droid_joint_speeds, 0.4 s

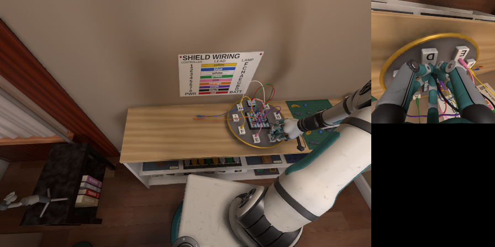R joints 37 39 110 38 43 -121, 504 -203 98, 19 38 -90, 55 72 42, 7, tips 0 -11 143, 10 -3 142, 8 9 143, -7 9 143, -10 -3 143. Torso joints 732. Base. Camera 10 196 865, 53 9 -85, 16 -99 0

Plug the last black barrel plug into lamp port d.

[0.00, 0.07, -0.02, 0.03, -0.04, -0.04, 0.94, 0.000, 0.000, 0.000, 0.000, 0.000, 0.000, 0.000, 0.000, 0.000, 0.000, 0.000, 0.000, 0.000, 0.000, 0.000, -0.001, 0.000, 0.000, 0.000]
